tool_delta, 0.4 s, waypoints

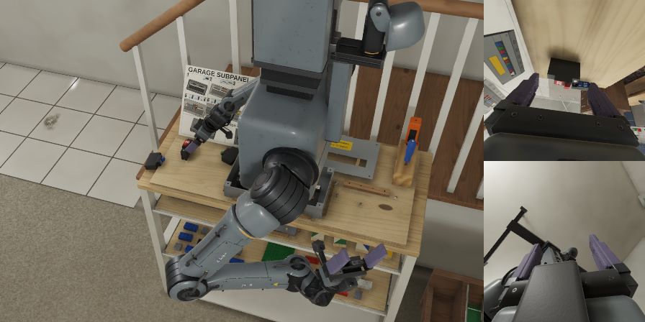R 244 1044 704, 36 -92 -13, 89 30 33, 94. L -232 1526 1582, -55 82 18, -32 0 -95, 94. Base. Camera 1625, -2 72 69, 100 3 0

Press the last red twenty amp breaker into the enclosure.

L501499529 B500500500
